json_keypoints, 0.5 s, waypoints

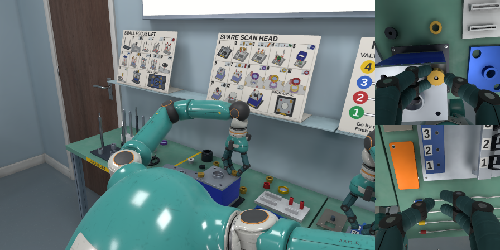R 367 -402 157, 1 0 -100, -1 -100 0, 7, tips 0 -13 146, 12 12 147, -12 12 147. L 441 21 133, 0 0 -100, -11 -99 0, 17, tips 0 18 144, 12 -17 146, -12 -16 146. Base. Camera -383 -443 651, 72 61 -34, 65 -76 0
{"right": {"points": [366.2, -401.8, 277.2, 367.3, -388.0, 157.2, 367.0, -415.2, 157.1], "thumb": [0.0, -12.7, 145.6], "index": [11.5, 11.6, 147.0], "middle": [-11.5, 11.7, 147.0]}, "left": {"points": [441.4, 21.1, 252.8, 439.2, 2.7, 132.8, 443.2, 39.2, 132.8], "thumb": [0.0, 17.6, 144.5], "index": [11.5, -16.6, 146.5], "middle": [-11.5, -16.0, 146.5]}, "base": [0.0, 0.0, 0.000]}

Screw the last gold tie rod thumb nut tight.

{"right": {"points": [366.1, -402.0, 277.0, 367.2, -388.1, 157.1, 366.9, -415.6, 157.0], "thumb": [0.0, -12.8, 145.6], "index": [11.5, 11.1, 147.0], "middle": [-11.5, 12.2, 147.1]}, "left": {"points": [437.8, 20.8, 252.2, 427.9, 17.4, 132.2, 448.3, 24.0, 132.2], "thumb": [0.0, 13.3, 143.1], "index": [11.5, -10.3, 144.4], "middle": [-11.5, -12.1, 145.2]}}
